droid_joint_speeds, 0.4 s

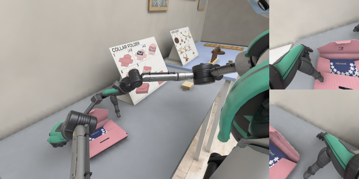R joints 63 24 -66 85 31 -58 62, 619 7 844, 8 28 -96, 99 4 9, 96, tips 15 -29 113, 21 122 113, 4 123 115, -13 123 111, -28 118 91. L joints 42 58 -45 110 34 -57 68, 569 229 857, 17 -27 -95, -96 -26 -10, 71, tips 15 12 123, 15 -104 124, 6 -43 74, -10 -40 66, -21 -39 60. Torso joints 235. Base. Camera 134 456 1289, 51 -73 -46, -81 -58 1

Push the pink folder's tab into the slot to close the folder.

[-0.02, 0.00, 0.00, 0.06, -0.08, -0.06, 0.10, 0.00, 0.000, 0.000, 0.000, 0.000, 0.000, 0.000, 0.000, 0.000, 0.000, 0.000, 0.000, 0.000, 0.000, 0.000, 0.000, 0.03, 0.07, 0.05, 0.11, 0.09, -0.09, -0.01, 0.27, 0.000, 0.000, 0.000, 0.000, 0.000, 0.000, 0.000, 0.000, 0.000, 0.000, 0.000, 0.000, 0.000, 0.000, 0.000, 0.000, 0.000, 0.000, 0.000]
